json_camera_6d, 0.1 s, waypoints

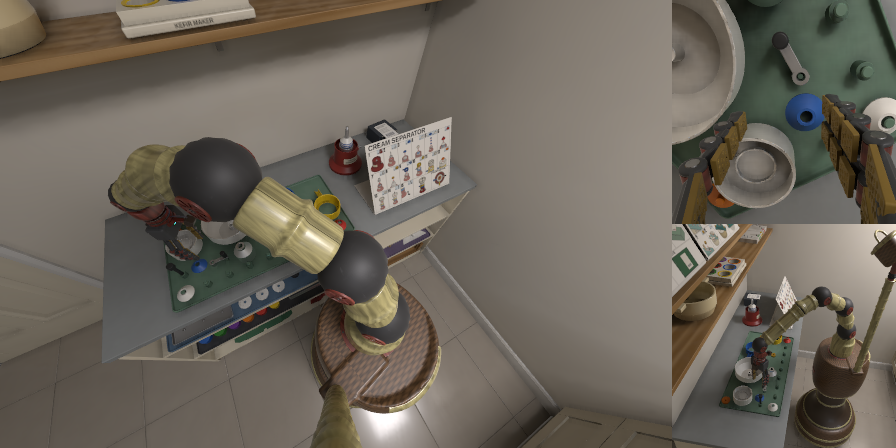R -491 75 777, 1 53 85, 0 85 -53, 70. Base. Camera 820, 1 -53 -85
{"arm": {"position": [-0.491, 0.075, 0.777], "rotation": [1.000, -0.003, -0.004, 0.000, 0.850, -0.527], "gripper": 0.070}, "base": [0.000, 0.000, 0.000]}

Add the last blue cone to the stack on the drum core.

{"arm": {"position": [-0.525, 0.130, 0.805], "rotation": [0.998, 0.051, -0.024, -0.056, 0.846, -0.530], "gripper": 0.070}, "base": [0.000, -0.001, 0.000]}
